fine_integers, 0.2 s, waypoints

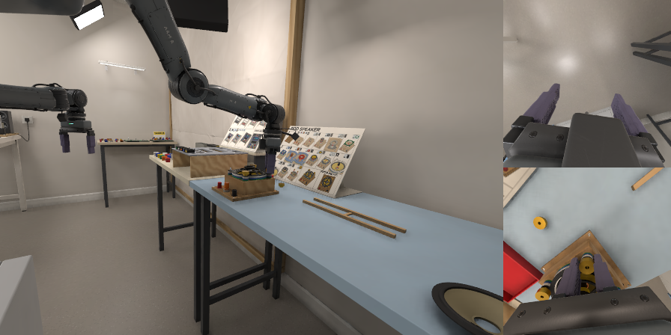R 353 -610 895, 1 1 -100, -99 -13 -1, 26. L 428 179 927, 0 0 -100, 0 -100 0, 94. Camera -510 -545 1055, 98 0 -18, 1 -100 4
35311,-61028,89472,-23547,20579,55,2601,42811,17942,92663,31414,0,7,9400

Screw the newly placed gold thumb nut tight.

35310,-61007,89479,-23488,20618,52,4004,42783,17959,92658,31415,4,0,9400
